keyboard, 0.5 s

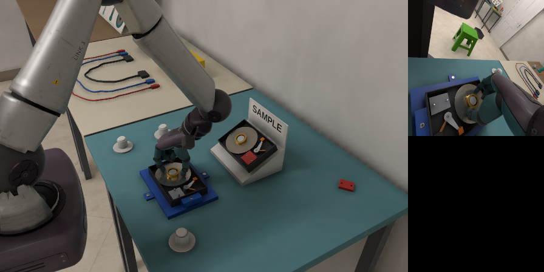R -87 627 732, 1 100 0, -94 1 33, 27, tips 15 18 124, 15 76 125, 7 44 74, -10 41 66, -21 39 60. Base. Camera 668, 0 58 82, 100 1 0

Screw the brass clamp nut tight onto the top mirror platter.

> d1 r1 q33 index -1 0 0
